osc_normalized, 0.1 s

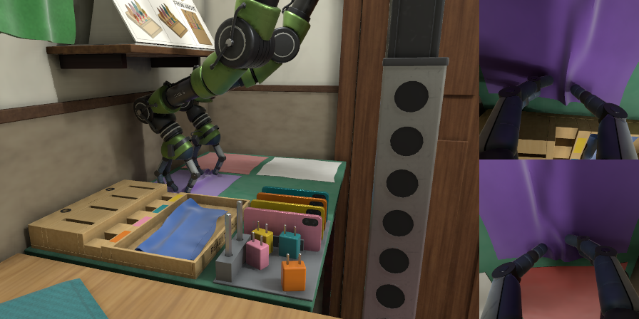R 458 -78 18, 0 1 -100, 100 7 0, 37, tips 0 -27 146, 12 17 148, -12 38 147. L 448 115 17, 0 0 -100, -100 -7 0, 36, tips 0 26 144, 12 -17 146, -12 -36 146. Base. Camera -86 957 350, 37 -89 -25, -92 -38 -1

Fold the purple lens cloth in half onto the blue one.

[0.002, 0.000, 0.001, -0.005, 0.004, -0.002, 0.86, 0.000, 0.069, -0.025, 0.000, -0.047, -0.018, 0.000, -0.053, -0.013, 0.000, 0.000, 0.000, 0.000, 0.000, 0.000, 1.00, 0.000, -0.023, -0.011, 0.000, 0.023, -0.008, 0.000, 0.023, -0.010, 0.000, 0.000, 0.000]
